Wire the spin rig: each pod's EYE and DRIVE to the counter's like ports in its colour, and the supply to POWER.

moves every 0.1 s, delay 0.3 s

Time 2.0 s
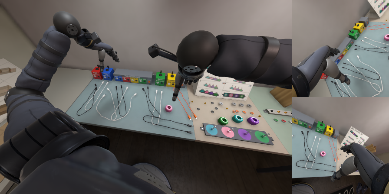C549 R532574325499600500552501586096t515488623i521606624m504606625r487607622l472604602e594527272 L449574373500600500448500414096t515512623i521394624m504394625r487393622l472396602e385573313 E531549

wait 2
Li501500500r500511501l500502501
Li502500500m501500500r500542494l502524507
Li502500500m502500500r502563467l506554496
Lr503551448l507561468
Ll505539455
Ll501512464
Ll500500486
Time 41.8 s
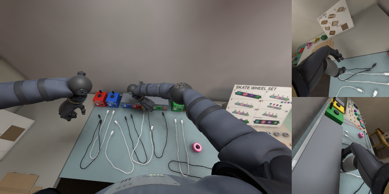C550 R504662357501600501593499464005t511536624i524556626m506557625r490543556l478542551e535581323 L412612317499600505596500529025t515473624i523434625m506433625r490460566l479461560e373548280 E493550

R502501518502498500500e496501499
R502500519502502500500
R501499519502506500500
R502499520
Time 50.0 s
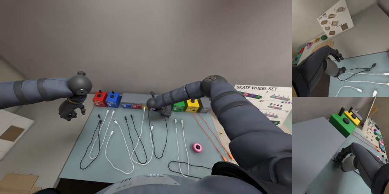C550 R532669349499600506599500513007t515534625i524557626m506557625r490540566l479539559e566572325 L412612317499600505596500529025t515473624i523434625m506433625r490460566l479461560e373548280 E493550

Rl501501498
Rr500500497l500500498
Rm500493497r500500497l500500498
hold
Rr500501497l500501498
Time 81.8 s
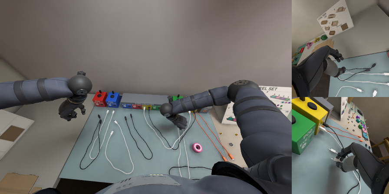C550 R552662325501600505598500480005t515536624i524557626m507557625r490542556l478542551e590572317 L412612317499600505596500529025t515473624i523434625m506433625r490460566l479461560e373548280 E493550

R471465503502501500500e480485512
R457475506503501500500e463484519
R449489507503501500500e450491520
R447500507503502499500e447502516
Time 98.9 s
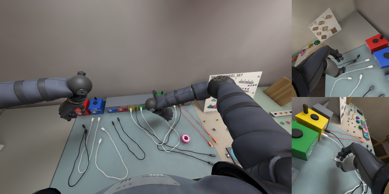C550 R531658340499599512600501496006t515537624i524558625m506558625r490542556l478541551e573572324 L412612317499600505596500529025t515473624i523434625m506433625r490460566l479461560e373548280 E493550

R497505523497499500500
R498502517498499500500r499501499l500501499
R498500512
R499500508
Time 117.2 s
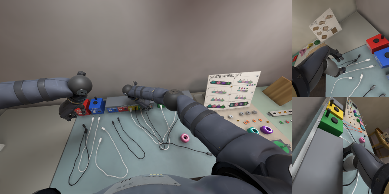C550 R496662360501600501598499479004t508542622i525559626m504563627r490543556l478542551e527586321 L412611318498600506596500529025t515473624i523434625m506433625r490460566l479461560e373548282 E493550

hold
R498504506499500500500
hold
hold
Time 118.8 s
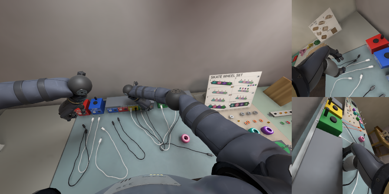C550 R497662358500600501597500477004t510541623i525558626m505562627r490543556l478542551e530586320 L412612317499600505596500529025t515473624i523434625m506433625r490460566l479461560e373548280 E493550

R500500501500499500500
R501500501500491499500
R502500501500483499500
R502500500500487499500
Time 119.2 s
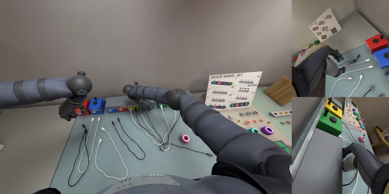C550 R497662358500600501597500477004t510540623i525558626m505561627r490543556l478542551e531586320 L412612317499600505596500529025t515473624i523434625m506433625r490460566l479461560e373548280 E493550

R501500499
R501500499500499500500
Rt503511496i497491497m501493496
L501500500
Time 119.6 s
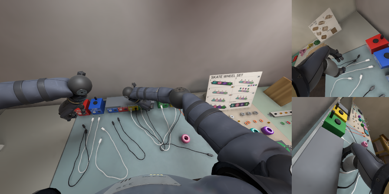C550 R498662357501600501600499493005t512538624i525558626m505558626r490543556l478542551e535585321 L412612317499600505596500529025t515473624i523434625m506433625r490460566l479461560e373547280 E493550

Rm500493497
R500500500i498492497 L500500500
R499500502t502507498i498496498m500497498r500499502l501500501
R499500503t502497500i499503499m500504499r500499504l501498505
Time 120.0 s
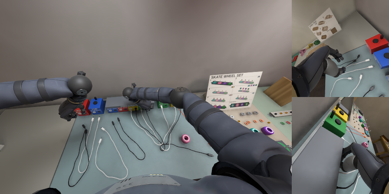C550 R498662357501600501600499494005t513537624i525558626m506558626r490543556l478542551e536585321 L412612317499600505596500529025t515473624i523434625m506433625r490460566l479461560e373548280 E493550

R500500503t502491501i500508500m500508500r500498508l501498508
R500498502t502489501i500508500m500508500 L500500500
R501491497i500507500m500506500r500499505
R501482491t500497500i499503500m500502500l500500502
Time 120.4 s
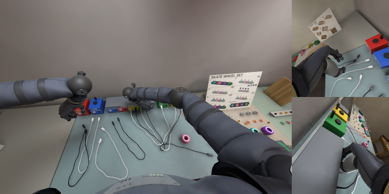C550 R498662357501600501600499494006t513537624i524558626m506559626r490542557l478541551e535585321 L412612317499600505596500529025t515473624i523434625m506433625r490460566l479461560e373548280 E493550

R502475481r500500502e516481510
R503474471e518472511
R504479469i500499500e512470510
R504486471e508474507
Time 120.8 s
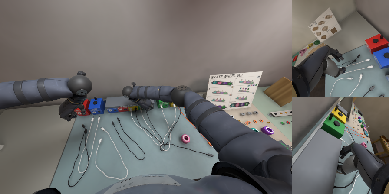C550 R498658356501600501600499494026t515527625i524567626m506568625r490540565l479539559e538583322 L412612317499600505596500529025t515473624i523434625m506433625r490460566l479461560e373548279 E493550

R503491477e505483504
R502494485e503490502
R501497492e500494501
hold
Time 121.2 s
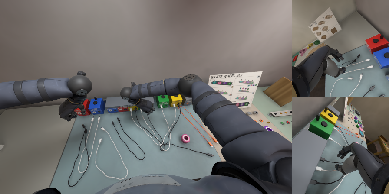C550 R499648343501600502600499495025t515527624i524567626m506567625r490540566l478539560e543571326 L412612317499600505596500529025t515473624i523434625m506433625r490460566l479461560e373548280 E493550

R500500499
hold
hold
R511500493500504500500
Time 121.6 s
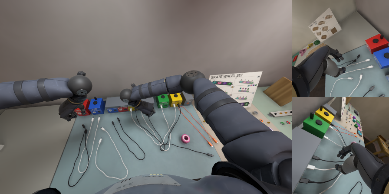C550 R500647339501600501600499494025t515527624i524567626m506567625r490540566l478539560e544568327 L412612317499600505596500529025t515473624i523434625m506433625r490460566l479461560e373548279 E493550

R524500485500508500500
R535500478500513500500
R542501473500518500500e537490501
R543501471500521500500e539489499
R541500472500522500500
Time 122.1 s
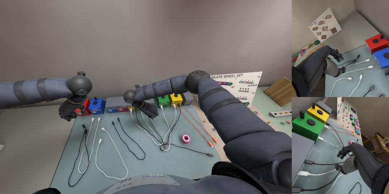C550 R507647334501600501599499486025t515527624i524566626m506567625r490540566l478539560e550568327 L412612317499600505596500529025t515473624i523434625m506433625r490460566l479461560e374548279 E493550

R540501474500523500500
R539501475500524500500
R538501475500525500500
R537501475500525499500
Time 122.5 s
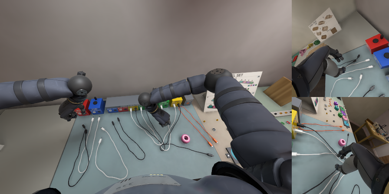C550 R525647322501600502590500456025t515527624i524566626m506567625r490540566l478539560e567566326 L412612317499600505596500529025t515473624i523434625m506433625r490460566l479461560e373548279 E493550

R536501476500524499500
R536501476500524500500
R536500476500525500500
R536500476500525500500
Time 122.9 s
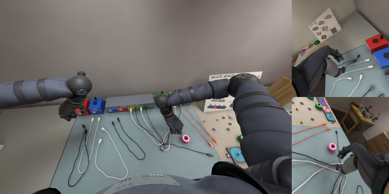C550 R541648311502600502567500426025t515527624i524566626m506567625r490540566l478539560e588566320 L412612317499600505596500529025t515473624i523434625m506433625r490460566l479461560e373548279 E493550

R537501476500524499500
R538501476500523499500
R538501475500523500500
R539502474500523500500
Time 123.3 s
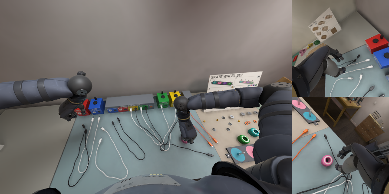C550 R558648301503600502534501406025t515527624i524566626m506567625r490540566l478539560e608565306 L412612317499600505596500529025t515473624i523434625m506433625r490460566l479461560e373548279 E493550

R541505473500522499500
R541510474499520499500
R535518479500517500500
R527524485500513500500
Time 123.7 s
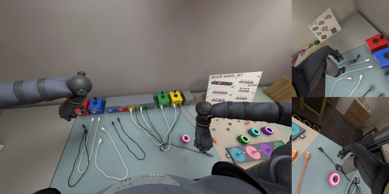C550 R575649289504600501499501400025t515527624i524566626m506567625r490540566l478539560e626562283 L412612317499600505596500529025t515473624i523434625m506433625r490460566l479461560e373548279 E493550

R516523492500507499500
R507518498
R502510500500500500500
R501504500
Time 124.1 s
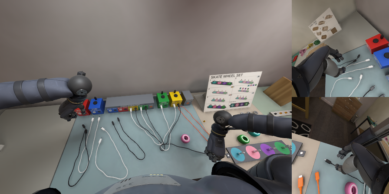C550 R589657281505600499476500403025t515527624i524567626m506567625r490540566l478539560e632560265 L412612317499600505596500529025t515473624i523434625m506433625r490460566l479461560e373548280 E493550

hold
hold
hold
hold
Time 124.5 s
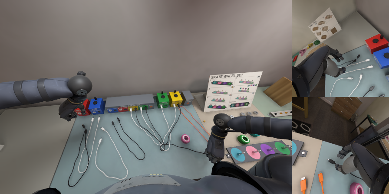C550 R590661280505600499476500403025t515527624i524566626m506567625r490540566l478539560e632561266 L412612317499600505596500529025t515473624i523434625m506433625r490460566l479461560e373548279 E493550

R502504501500504500500
R505509501500507500500
R505512501500506500500
R503513500500504500500
R501513500
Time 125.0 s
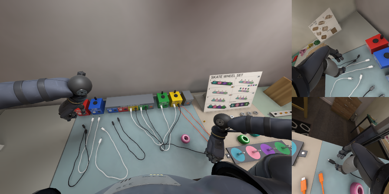C550 R591662281505600499473500404025t515527624i524566626m506567625r490540566l478539560e632561266 L412612317499600505596500529025t515473624i523434625m506433625r490460566l479461560e373548279 E493550

R500511500
R500508500
R500505500
R500503500
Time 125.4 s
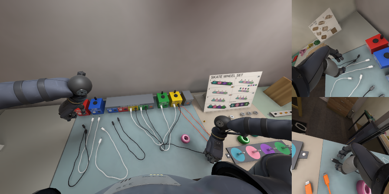C550 R592667281505600499467500406025t515527624i524566626m506567625r490540566l478539560e631563268 L412612317499600505596500529025t515473624i523434625m506433625r490460566l479461560e373548279 E493550

hold
hold
R500501501t500504500i500495500m500497501
Rt500505500i500494500m500496501
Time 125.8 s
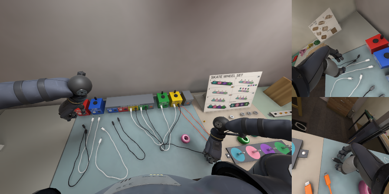C550 R592670281505600498467500406024t515527624i524566626m506566625r490540566l478539560e631564270 L412612317499600505596500529025t515473624i523434625m506433625r490460566l479461560e373548280 E493550

Rt500505500i500494500m500496500
Rt500505500i500494500m500495500
Rt500504500i500494500m500495500
Rt500505500i500494500
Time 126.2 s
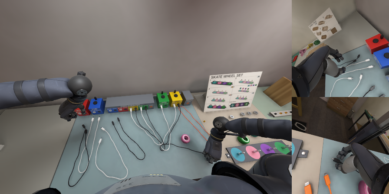C550 R592669281505600498467500406017t515530624i524562626m506564625r490540566l478539560e631564270 L412612317499600505596500529025t515473624i523434625m506433625r490460566l479461560e373548280 E493550

Rt500503500i500494499m500495500
R501500501t500500499i500498499m500495500
R500496501t500500499m500495500
R499491501t501508498i499495499m500499499
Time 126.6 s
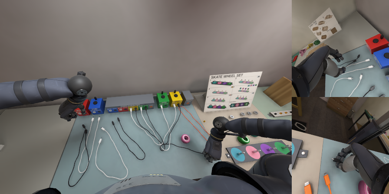C550 R592669281505600498467500406009t515534625i524557627m506558625r490540566l478539560e631564270 L412612317499600505596500529025t515473624i523434625m506433625r490460566l479461560e373548280 E493550

R497484501t502515496i498493498m500498498r500500497l501500498
R496480501t502517495i498492497m500497497
R498487500t502514496i498491497m500495497r500500497l501500497
Rr500500497
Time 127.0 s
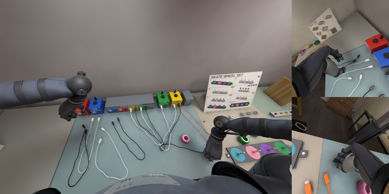C550 R592668281505600499467500406008t515533624i524556626m506555626r490540566l478539560e631563269 L412612317499600505596500529025t515473624i523434625m506433625r490460566l479461560e373548279 E493550

R500500500r500500497l500500498
Rr500500497l500500498
R498499500
R492493500500497500500r500500497l500501498
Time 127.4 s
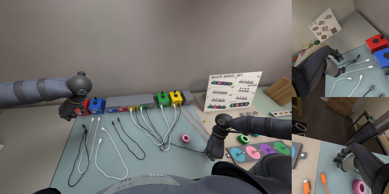C550 R591662281505600499467501406006t514535624i524556626m507557625r490540562l479539556e632561266 L412612317499600505596500529025t515473624i523434625m506433625r490460566l479461560e373548280 E493550

R484487500500493501500
R474479500500490502500t502514496r500501497l500501498
R467473501501487502500
R464472503501486502500l500501498
